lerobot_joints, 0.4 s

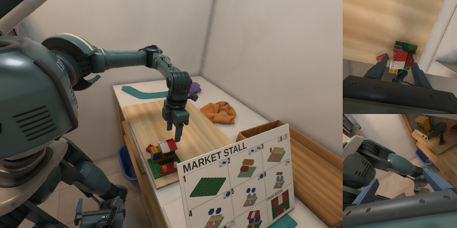R joints 3 37 -43 109 -86 75 -67, 191 -40 781, -48 77 -42, 87 36 -35, 110. L joints 86 45 -86 113 87 -91 -82, 414 161 954, 1 -1 -100, 49 -87 2, 60. Torso joints 393. Base. Camera 413 -305 1361, -2 82 -57, 99 8 8
{"right_j1.pos": 3.2, "right_j2.pos": 37.5, "right_j3.pos": -43.4, "right_j4.pos": 109.3, "right_j5.pos": -85.7, "right_j6.pos": 75.3, "right_j7.pos": -66.5, "right_grip.pos": 100, "left_j1.pos": 85.8, "left_j2.pos": 45.2, "left_j3.pos": -86.0, "left_j4.pos": 113.4, "left_j5.pos": 87.5, "left_j6.pos": -91.2, "left_j7.pos": -82.2, "left_grip.pos": 54, "t1.pos": 392.7, "forward.pos": 0.0, "left.pos": 0.0, "turn_left.pos": 0.0}

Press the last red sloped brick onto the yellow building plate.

{"right_j1.pos": 3.1, "right_j2.pos": 37.5, "right_j3.pos": -43.5, "right_j4.pos": 109.3, "right_j5.pos": -85.7, "right_j6.pos": 75.3, "right_j7.pos": -66.5, "right_grip.pos": 100, "left_j1.pos": 87.4, "left_j2.pos": 45.2, "left_j3.pos": -84.5, "left_j4.pos": 112.9, "left_j5.pos": 89.7, "left_j6.pos": -93.1, "left_j7.pos": -82.6, "left_grip.pos": 54, "t1.pos": 392.7, "forward.pos": 0.1, "left.pos": -0.1, "turn_left.pos": 0.0}
